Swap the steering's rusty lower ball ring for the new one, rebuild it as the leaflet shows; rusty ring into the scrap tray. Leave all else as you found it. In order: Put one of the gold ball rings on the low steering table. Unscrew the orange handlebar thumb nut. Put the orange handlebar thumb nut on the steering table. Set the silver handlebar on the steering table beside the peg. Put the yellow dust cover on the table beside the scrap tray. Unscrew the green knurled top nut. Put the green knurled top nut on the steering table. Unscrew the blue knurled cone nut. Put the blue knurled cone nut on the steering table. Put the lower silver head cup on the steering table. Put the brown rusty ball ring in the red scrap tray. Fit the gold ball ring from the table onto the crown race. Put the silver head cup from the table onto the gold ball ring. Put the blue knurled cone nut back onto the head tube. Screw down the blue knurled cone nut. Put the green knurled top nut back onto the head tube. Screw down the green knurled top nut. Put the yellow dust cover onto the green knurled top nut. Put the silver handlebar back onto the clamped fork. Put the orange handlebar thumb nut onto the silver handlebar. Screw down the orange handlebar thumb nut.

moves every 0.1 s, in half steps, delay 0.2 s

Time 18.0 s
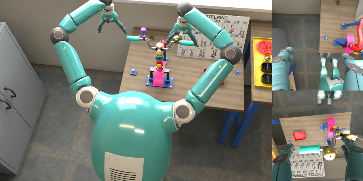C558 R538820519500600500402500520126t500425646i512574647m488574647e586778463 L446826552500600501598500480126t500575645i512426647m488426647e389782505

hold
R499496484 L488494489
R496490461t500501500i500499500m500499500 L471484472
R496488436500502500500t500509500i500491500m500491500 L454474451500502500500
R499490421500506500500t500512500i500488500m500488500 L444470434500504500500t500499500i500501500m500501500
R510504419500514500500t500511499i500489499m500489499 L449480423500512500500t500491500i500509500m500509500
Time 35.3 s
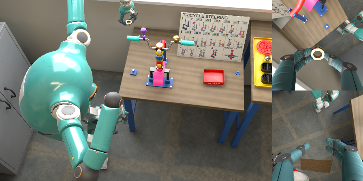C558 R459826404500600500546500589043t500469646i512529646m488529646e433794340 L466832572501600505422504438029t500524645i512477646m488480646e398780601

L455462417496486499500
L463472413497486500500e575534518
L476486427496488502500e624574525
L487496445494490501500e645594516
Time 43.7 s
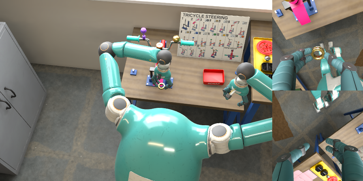C558 R594826433500600500431500572043t500469646i512529646m488529646e646794387 L513856475494600496586503449029t500525645i512478646m488480646e444807499

L570578529500480500500
L564582535500484500500
L557584537500488500500
L550588540500492500500
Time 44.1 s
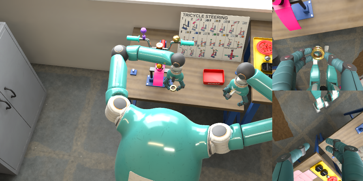C558 R594826433500600500431500572043t500469646i512529646m488529646e646794387 L530872482493600494593504464029t500525645i512478646m488480646e459816501

L545590541500494500500
L540592545
L537592545
L535590544
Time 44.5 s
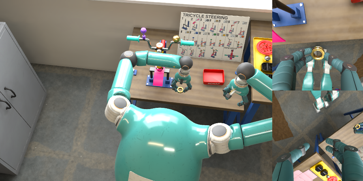C558 R594826433500600500431500572043t500469646i512529646m488529646e646794387 L540892490492599493595505469029t500525645i512478646m488480646e469827499

L532588542t500493499m500504499
L523576530
L512562518
L504548508
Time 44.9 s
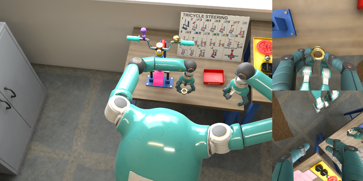C558 R594826433500600500431500572043t500469646i512529646m488529646e646794387 L548911499492599493595505469029t500525645i512478646m488480646e478837495

L500534503
L498518499
hold
L499500502501500498500
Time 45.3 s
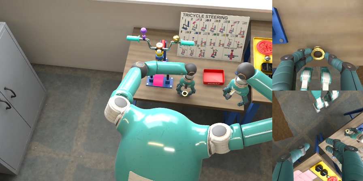C558 R594826433500600500431500572043t500469646i512529646m488529646e646794387 L549921501493600494595505469029t500525646i512478646m488480646e482843493

hold
hold
L500504500
L500510500
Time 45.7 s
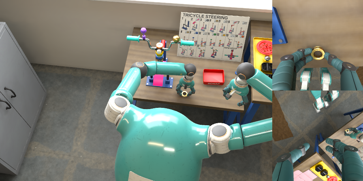C558 R594826433500600500431500572043t500469646i512529646m488529646e646794387 L549921501493600494595504469029t500525646i512478646m488480646e481843493

L501512498
L500500500
hold
hold
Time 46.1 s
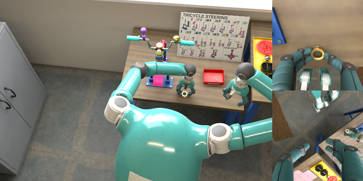C558 R593826433500600500431500572043t500469646i512529646m488529646e646793387 L549922501494600494595504469028t500524645i512477646m488480646e481843492

hold
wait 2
Lt500496499i500505499m500502499
L500500500500502500500t500499500i500501500m500501500
Lt500501500i500499500m500499500
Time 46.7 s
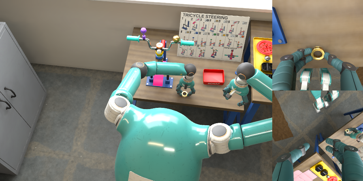C558 R594826433500600500431500572043t500469646i512529646m488529646e646794387 L549921501494600494595504469029t500525646i512478646m488480646e481843493

L500500500499500502500t500503500i500497500m500497500
L500500500499498502500t500504500i500496500m500496500
L500496500t500505500i500495500m500493500
L500470500t500505500i500497500
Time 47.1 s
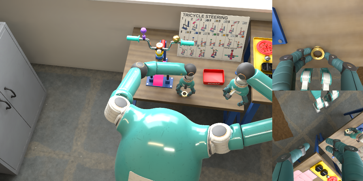C558 R594826433500600500431500572043t500469646i512529646m488529646e646794387 L549921501493600494595505468033t500527646i512475646m488478646e481843493

L500440500i500497500m500495500
L495414494t500505500i500494500m500493500
L487400484500500500500m500494500
L476400468
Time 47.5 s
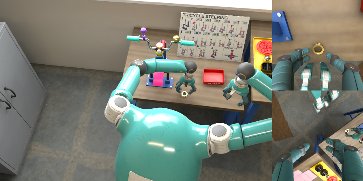C558 R594826433500600500431500572043t500469646i512529646m488529646e646794387 L549912501493600494595505469044t500532646i512471646m488471647e480840494

L465408456
L458412449
L453414448500502500500
L450416453500506500500
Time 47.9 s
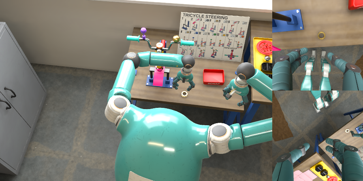C558 R594826433500600500431500572043t500469646i512529646m488529646e646794387 L542891493493600494595504469052t500535646i512466646m488466646e472829499

R496500502 L443416455497508500500
R471496509500504500500 L438418459498512499500
R446490518500510500500 L432422465500516500500
R422486528500514500500 L425426472500520500500
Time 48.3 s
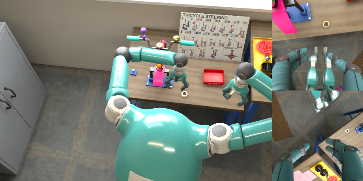C558 R593825433500600500432500573043t500469646i512529646m488529646e646794387 L531872482494600495593504464052t500535646i512466646m488466646e462820501

R404484533500516500500e460472613 L420428475500524497500
R397482535500518500500e443454606 L417430479500526497500
R398482534500518500500 L417430479500528497500
R398484534502518501500 L417430479500528497500
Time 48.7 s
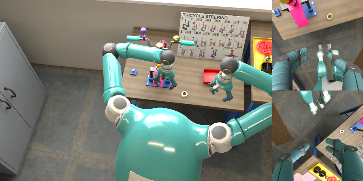C558 R574822439500600500440500580043t500469646i512529646m488529646e641791409 L514855476496600497586502450052t500535646i512466646m488466646e447810500

R400484535502518501500 L417430479501528498500
R400482535500518503500 L417430479501528498500e417458459
R404484533500518503500 L417430479498528499500e413458449
R420486527502514501500 L417430479498526499500
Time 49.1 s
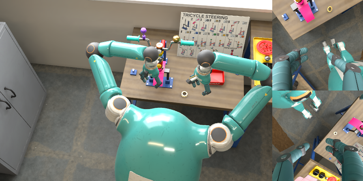C558 R552819447501600500451501587043t500469646i512529646m488529646e624783431 L495840472498600499574501432052t500535646i512466646m488466646e429801495

R440490519500510500500 L419434480500526497500
R469494510 L434444483501522498500
R490498503 L450458487500516500500
R502500501502500501500 L475478494
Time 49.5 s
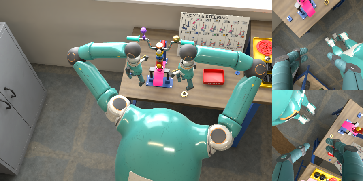C558 R536816452501600499460501592043t500469646i512529646m488529646e608778442 L477825467500600500559500419052t500535646i512466646m488466646e410793481

L493494500499502502500
hold
L502500501500500500500
B501500500
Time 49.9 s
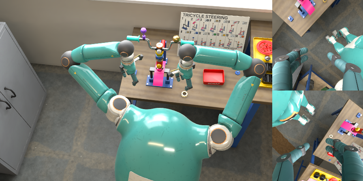C558 R536816452500600500460500592043t500469646i512529646m488529646e607778442 L472821466500600500554500416052t500535646i512466646m488466646e403791475

B508504501
B520511504
B533518506
B543523508
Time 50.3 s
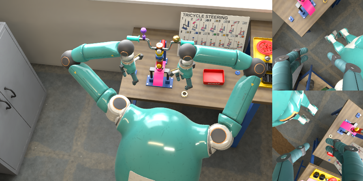C558 R535815454500600500460500592043t500469646i512529646m488529646e607778443 L472820467500600500554500416052t500535646i512466646m488466646e403791476

B549525508
B548525508
B542522507
B533517506
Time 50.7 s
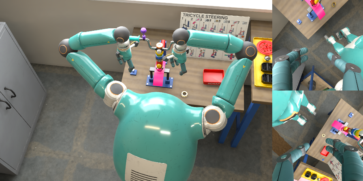C558 R530816477500600500458500591043t500469646i512529646m488529646e603778465 L466821489500600500556500417052t500535646i512466646m488466646e398791494

B520510504
hold
hold
hold
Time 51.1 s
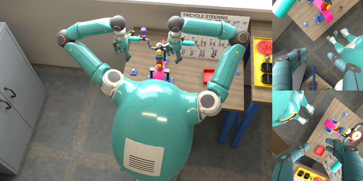C558 R526816493500600499456501590043t500469646i512529646m488529646e599778484 L463821504500600499558499418052t500535646i512466646m488466646e394791509

hold
hold
hold
hold
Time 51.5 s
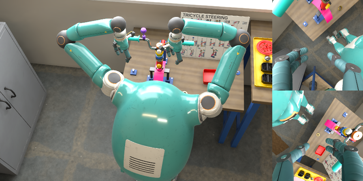C558 R527816491500600500456500590043t500469646i512529646m488529646e599778483 L463821502500600500558500418052t500535646i512466646m488466646e394791508

R489500516e490490500
R475502539e475484504
R462504559e460490516
R454504570e446500525
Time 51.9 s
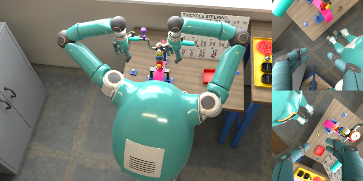C558 R525816494500600500457500590043t500469646i512529646m488529646e598777484 L463821502500600500558500418052t500535646i512466646m488466646e394791508

R452504576e442506528
R456506577
R465512578
R477518579
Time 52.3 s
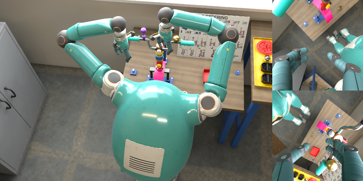C558 R515817509500600499457501590043t500469646i512529646m488529646e587776489 L463821502500600500558500418052t500535646i512466646m488466646e394791508

R487516567
R494512547
R498506523
hold
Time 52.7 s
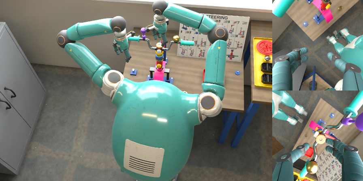C558 R510820525500600499457501590043t500469646i512529646m488529646e576780493 L463821502500600500558500418052t500535646i512466646m488466646e394791508

hold
hold
hold
hold
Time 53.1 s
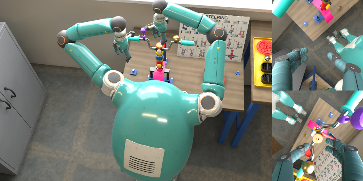C558 R510820526500600500456500590043t500469646i512529646m488529646e575781494 L463821502500600500558500418052t500535646i512466646m488466646e394791508

hold
R498516499
R497532498
R497542500
R497542500e507514505
R498534499
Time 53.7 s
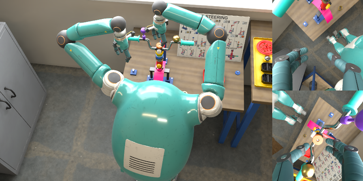C558 R510824526500600500457500590043t500469646i512529646m488529646e576782494 L463821502500600500558500418052t500535646i512466646m488466646e394791508

R501526498t500505500i500496500m500496500
R500514500i500495500m500495500
R500504500500502500500t500505500
R500500500500500500500t500505500i500495500m500495500
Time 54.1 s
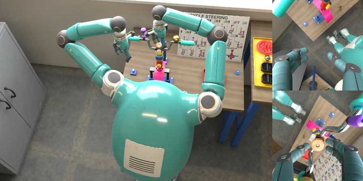C558 R510831526500600500457500590041t500470646i512529646m488529646e577785495 L463821502500600500558500418052t500535646i512466646m488466646e394791508

Rt500505500i500496500m500496500
Rt500501500i500499500m500499500
Rt500506498i500498499m500497499
Rt500513495i500493497m500492497
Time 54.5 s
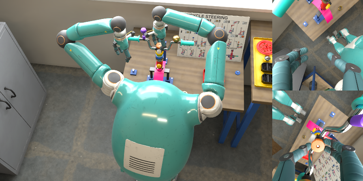C558 R510832526500600500457500590030t500476646i512523646m488523646e577786495 L463821502500600500558500418052t500535646i512466646m488466646e394791508

Rt500519492i500488496m500487496
Rt500520492i500487496m500486496
Rt500520492m500486495
R499498502500492500500t500521492i500487496m500485495
R499498502500450500500
R499498502500406500500
R499498502500388500500e499514504
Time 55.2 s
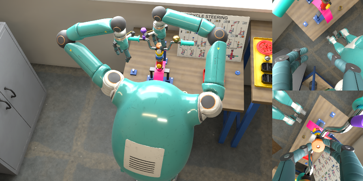C558 R510832526500600500455500589025t500478645i512520645m488521646e577786496 L463821502500600500558500418052t500535646i512466646m488466646e394791508

R499498502500384500500
R499498502500382500500
R497498500500382500500e499506502
R497498500500382500500e500492497
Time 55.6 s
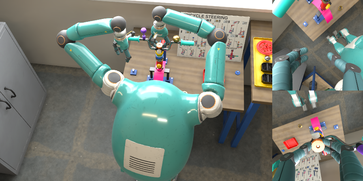C558 R510832526500600500405500532025t500478645i512520645m488521646e577789497 L463821502500600500558500418052t500535646i512466646m488466646e394791508

R497498500500382500500
R497498500500384500500e499506502
R496498499500384500500e497488498
R497498498500382500500
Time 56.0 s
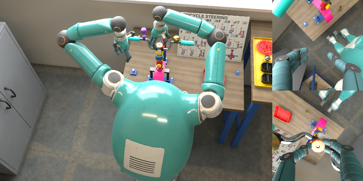C558 R510832526500600500415500447025t500478645i512520645m488521646e577791497 L463821502500600500558500418052t500535646i512466646m488466646e394792508

R497498498500382500500e499506502
R497498498500382500500e497500500
R497498498500382500500t500516494i500490497m500489497e497488498
R498498496500382500500t500505498i500497499m500496499
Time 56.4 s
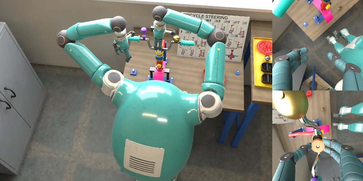C558 R510832527500600500486500401025t500478645i512520645m488521646e577791497 L463821502500600500558500418052t500535646i512466646m488466646e394791508

R498498496500390500500t500499500i500501500m500501500
R500498497500432500500t500498500i500502500m500502500
R500498497500484500500t500498500i500503500m500503500e501496498
R500500497500544500500t500498500i500503500m500503500
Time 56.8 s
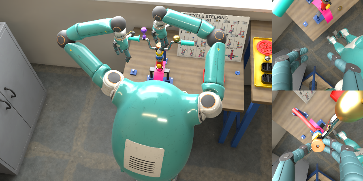C558 R510832526500600500566500425028t500476645i512521646m488522646e577791497 L463821502500600500558500418052t500535646i512466646m488466646e394791508

R498500499500590500500m500502500
R500500500500610500500e499480494
R500500500500616500500t500499500i500501500
R500500500500616500500i500502500m500501500
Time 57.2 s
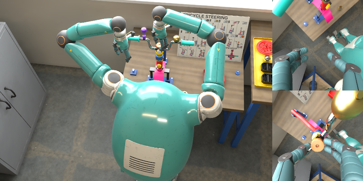C558 R509832526500600500545500411034t500474645i512524646m488525646e577790497 L463821502500600500558500418052t500535646i512466646m488466646e394791508

R500500500500616500500e500480493
R500500500500616500500i500501501
R500498500500616500500t500499500i500501501e502476490
R500500500500616500500
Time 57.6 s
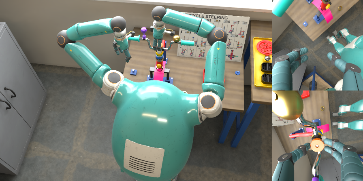C558 R510832526500600500460500408036t500473645i512525646m488526646e577786496 L463821502500600500558500418052t500535646i512466646m488466646e394791508

R500500500502616501500
R500500500502614501500e500478490
R500500500499614502500
R500498500499616502500e498476489
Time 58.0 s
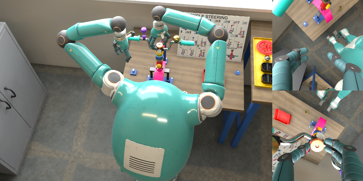C558 R509832526501600500404501473037t500472645i512527647m488526646e577782494 L463821502500600500558500418052t500535646i512466646m488466646e394791508

R500500500500616500500t500504500i500496500m500497501
R500500500500614500500t500505500i500495500m500496501e495472487
R500500500500608500500t500505500i500495500m500496500
R500498500502568501500t500502499i500499499m500499499
